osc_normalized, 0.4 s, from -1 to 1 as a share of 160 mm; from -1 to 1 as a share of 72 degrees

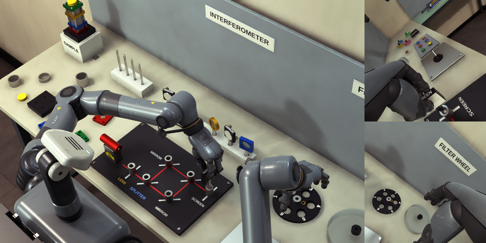R 479 -372 1179, 0 0 -100, 100 0 0, 96, tips 17 -13 122, 29 106 123, 6 107 125, -18 107 121. L 487 -47 989, -1 -5 -100, 3 100 -6, 6, tips 17 -35 123, 24 -58 124, 6 -57 124, -14 -43 56. Base. Camera -306 -864 2424, 45 52 -73, 70 -71 -8

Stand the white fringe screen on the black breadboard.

[0.000, 0.000, 0.000, 0.000, 0.000, 0.000, -1.00, 0.000, 0.000, 0.000, 0.000, 0.000, 0.000, 0.000, 0.000, 0.000, 0.000, 0.000, 0.000, 0.005, -0.002, -0.069, 0.000, 0.000, 0.000, 1.00, 0.000, 0.000, 0.000, 0.000, 0.000, 0.000, 0.000, 0.000, 0.000, 0.000, 0.000, 0.000, 0.000, 0.000, 0.000]
